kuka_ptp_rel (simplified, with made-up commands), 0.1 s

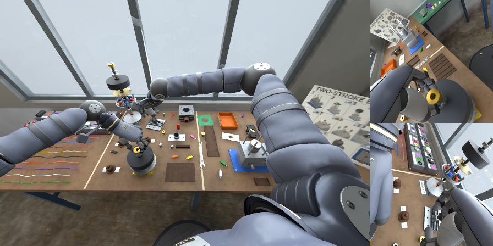R joints 99 31 -104 95 72 -51 44, 600 -49 973, 0 0 -100, 87 49 0, 22, tips 17 21 107, 17 73 108, 6 43 74, -10 40 66, -21 39 60. L joints 83 29 -90 85 121 -72 -69, 481 35 929, -5 -1 -100, 49 87 -3, 24, tips 16 -27 125, 24 -66 126, 6 -66 125, -10 -43 56, -22 -42 50. Torso joints 675. Base. Head -24 45. Camera 124 -33 1389, 65 -29 -71, -41 -91 0

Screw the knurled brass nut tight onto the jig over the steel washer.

R: PTP_REL {A1 0.13, A2 0.05, A3 0.05, A4 0.08, A5 0.11, A6 -0.10, A7 -0.03}
R: GRIP(22.1)
L: PTP_REL {A1 1.07, A2 -2.50, A3 -1.20, A4 -2.96, A5 1.33, A6 -4.27, A7 -6.60}
L: GRIP(9.2)
SET_torso({t1 -1.1})
